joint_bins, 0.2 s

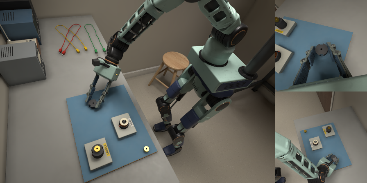R joints -13 51 -27 105 -76 -50 -134, 645 67 42, 50 48 -72, 70 -72 0, 42. Torso joints 403. Camera 642 518 645, -26 -59 -76, -96 27 12

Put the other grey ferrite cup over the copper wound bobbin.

120 113 127 141 129 136 133 62 128
